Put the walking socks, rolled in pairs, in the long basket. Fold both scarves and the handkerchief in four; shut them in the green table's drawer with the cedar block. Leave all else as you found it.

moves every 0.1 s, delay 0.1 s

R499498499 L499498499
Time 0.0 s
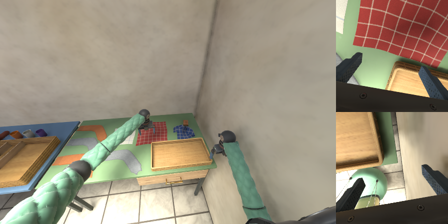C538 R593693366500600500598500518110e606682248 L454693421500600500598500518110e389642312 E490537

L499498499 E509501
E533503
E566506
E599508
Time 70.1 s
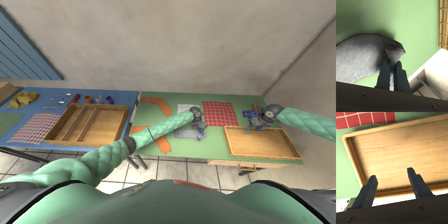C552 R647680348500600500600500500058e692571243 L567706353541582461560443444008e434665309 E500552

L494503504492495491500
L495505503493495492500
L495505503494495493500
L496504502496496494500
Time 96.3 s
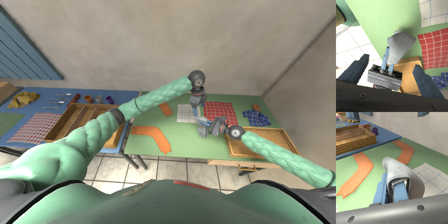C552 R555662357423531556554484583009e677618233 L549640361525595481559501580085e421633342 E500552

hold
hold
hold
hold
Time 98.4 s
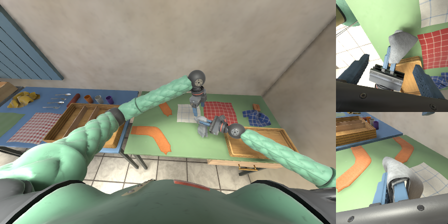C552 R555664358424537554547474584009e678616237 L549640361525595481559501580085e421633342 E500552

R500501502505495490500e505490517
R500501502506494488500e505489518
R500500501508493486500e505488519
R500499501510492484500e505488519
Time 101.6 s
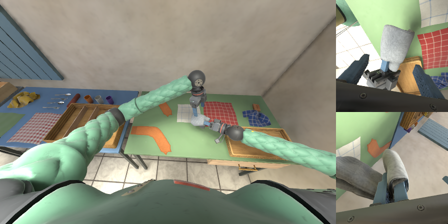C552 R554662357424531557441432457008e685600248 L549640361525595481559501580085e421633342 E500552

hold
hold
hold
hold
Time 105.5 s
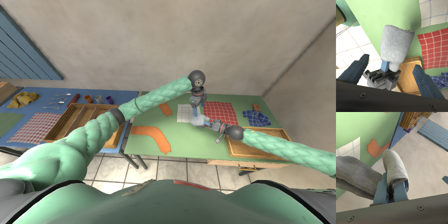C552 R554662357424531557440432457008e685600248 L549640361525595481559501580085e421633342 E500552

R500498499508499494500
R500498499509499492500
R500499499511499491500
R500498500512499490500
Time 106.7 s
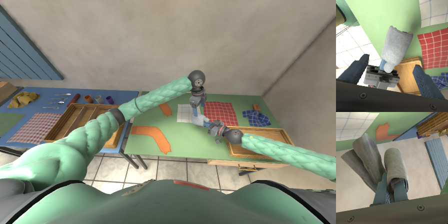C552 R556662357432529568427490432008e685601247 L549640361525595481559501580085e421633342 E500552

R500497499513499490500
R500498499513499490500
R500498499513498489500
R499498499513498489500
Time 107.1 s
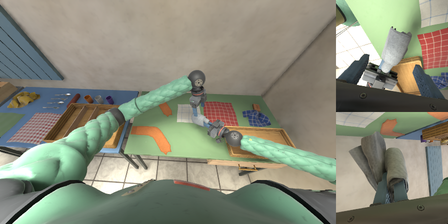C552 R556662357435525572429514431008e684602246 L549640361525595481559501580085e421633342 E500552

R499498500513499490500
R499498499513499490500
R500497499513499490500
R500497499513498489500e499503501
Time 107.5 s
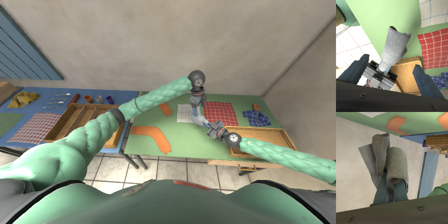C552 R557661357437521575434537435008e684603245 L549640361525595481559501580085e421633342 E500552

R499498499513498489500
R499498499512499490500
R499498498512499490500
R499497499513498490500
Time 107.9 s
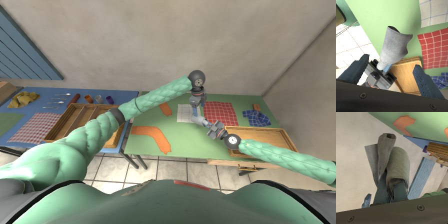C552 R557661357439517577443558442008e684604245 L549640361525595481559501580085e421633342 E500552

R499497499513498490500
R499498498513499490500
R499498498512499491500
R499498499510499492500
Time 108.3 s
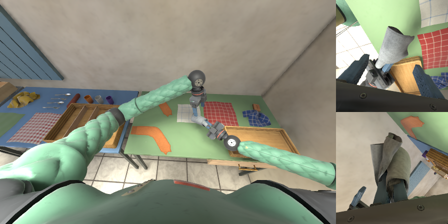C552 R557661357439511578454576453007e683606244 L549640361525595481559501580085e421633342 E500552

R499497499508499493500
R499498499506499495500
R499498499
R499498499501500499500
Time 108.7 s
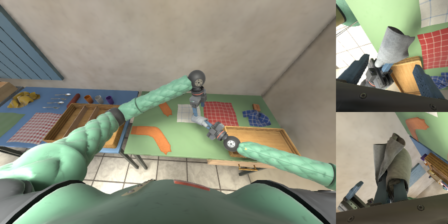C552 R557661357438508578460582460007e683606244 L549640361525595481559501580085e421633342 E500552

hold
hold
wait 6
R498498499502499498500
R498498499505499495500
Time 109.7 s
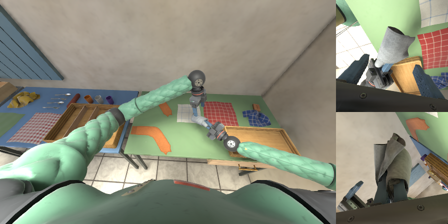C552 R557660357438508578461583460007e683606244 L549640361525595481559501580085e421633342 E500552

R499498499507498493500
R498498498509497492500
R498498498510496490500
R498498498511496488500
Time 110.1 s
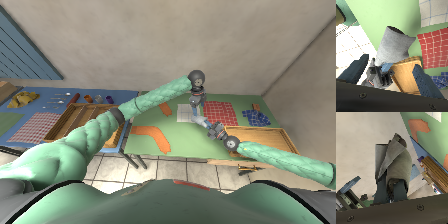C552 R557661357436507577473591470007e683606244 L549640361525595481559501580085e421633342 E500552

R498497499512496488500
R498498499512496488500e500498507
R498498498512496488500
R498498498511496488500
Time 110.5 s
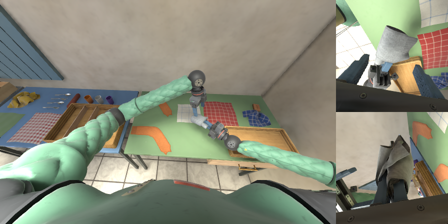C552 R557660357433505574491598485007e683604246 L549640361525595481559500580085e421633342 E500552

R498498498512496488500
R498498498512496489500
R498499498511496489500
R498498498512496488500
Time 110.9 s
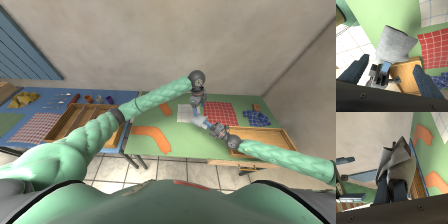C552 R557660357429505570509600502007e684603246 L549640361525595481559501580085e421633342 E500552

R498498498512496488500
R498498498512496489500
R498498498513496489500
R498498498513496489500
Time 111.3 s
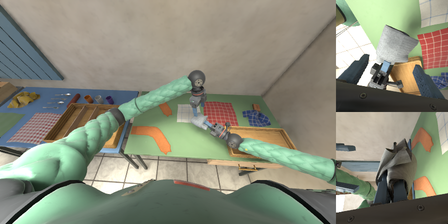C552 R556660356426504567525594522007e684602247 L549640361525595481559501580085e421633342 E500552

R498498498512496490500
R498498498513496490500
R498499498513497489500
R498498498513497489500
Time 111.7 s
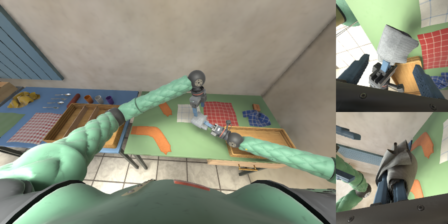C552 R556660356423504564537584540007e684602248 L549640361525595481559501580085e421633342 E500552

R498498498513496489500
R498498498513496490500
R498498499513496489500
R498499498513496489500
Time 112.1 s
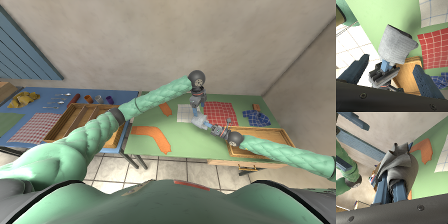C552 R556660356420504560546568557007e684601249 L549640361525595481559501580085e421633342 E500552

R499499498513497490500
R499499498513497491500
R499498498514497490500
R498498498514497490500
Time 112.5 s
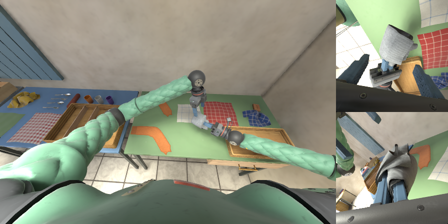C552 R556660356418504557551551569007e684601249 L549640361525595481559501580085e421633342 E500552

R498498498514497491500
R499498499514497491500
R499498499514498491500
R498498498514498491500
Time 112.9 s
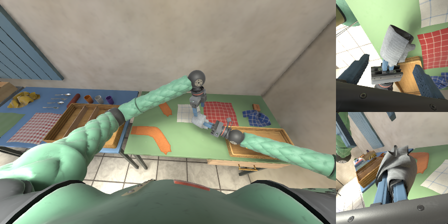C552 R556660356416504554553525581007e684601249 L549640361525595481559501580085e421633342 E500552

R498499497515497490500
R499499498514497490500
R499499498513497492500
R498499498512498493500
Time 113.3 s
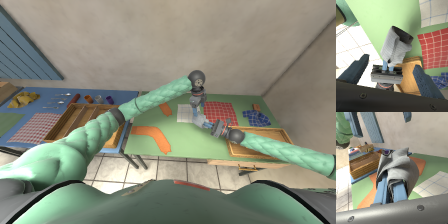C552 R555660355414505552552502586007e684601249 L549640361525595481559501580085e421633342 E500552

R498499498509498494500
R499498499506499496500
R499498499504500497500
hold
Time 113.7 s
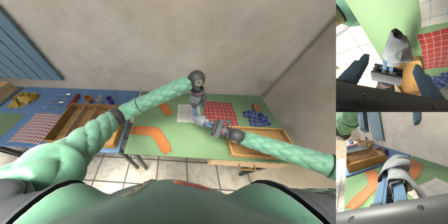C552 R555660355414505551550489586007e684601249 L549640361525595481559501580085e421633342 E500552

hold
R499498499
hold
hold
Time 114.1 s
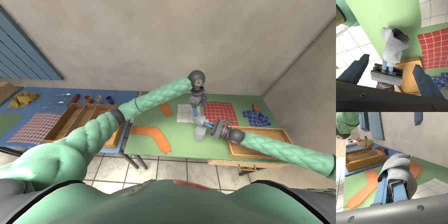C552 R555660355414505551550489586007e684601249 L549640361525595481559501580085e421633342 E500552

hold
hold
hold
hold
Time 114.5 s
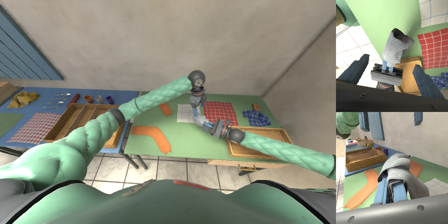C552 R555660355414505551550489586007e684601249 L549640361525595481559501580085e421633342 E500552

hold
hold
hold
hold
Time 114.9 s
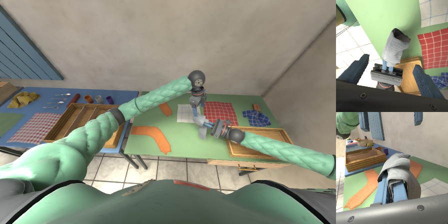C552 R555660355414505551550489586007e684601249 L549640361525595481559501580085e421633342 E500552

hold
hold
hold
hold
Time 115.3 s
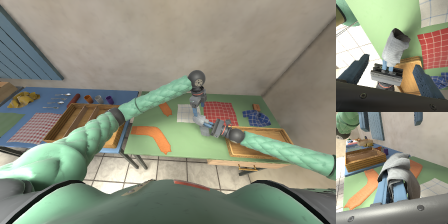C552 R555660355414505551550489586007e684601249 L549640361525595481559501580085e421633342 E500552

hold
hold
hold
hold
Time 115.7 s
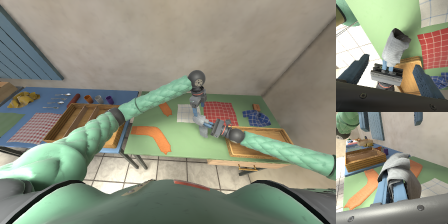C552 R555660355414505551550489586007e684601249 L549640361525595481559501580085e421633342 E500552

hold
hold
hold
hold
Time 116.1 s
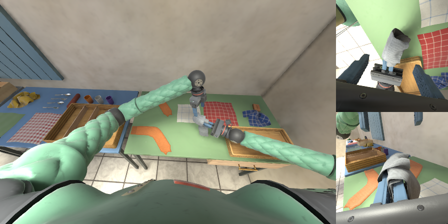C552 R555660355414505551550489586007e684601249 L549640361525595481559501580085e421633342 E500552

hold
hold
hold
hold
